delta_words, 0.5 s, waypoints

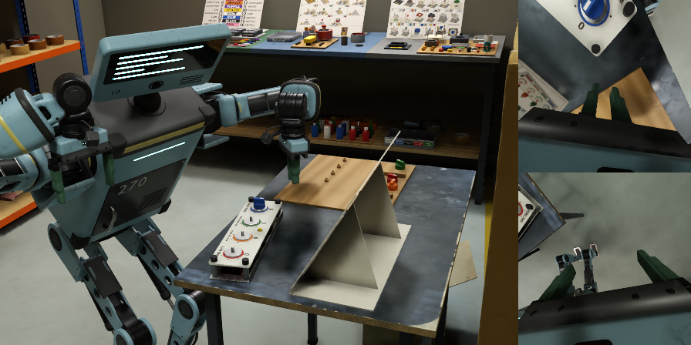R -387 512 1224, -1 100 0, -67 -1 -74, 109. L 70 674 1633, 0 100 -1, -27 1 96, 21. Base. Camera 776, -1 37 93, 100 4 0

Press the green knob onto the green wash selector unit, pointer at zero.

R right 0 L right 119 down 9 away 89 ccw 36 B500500500
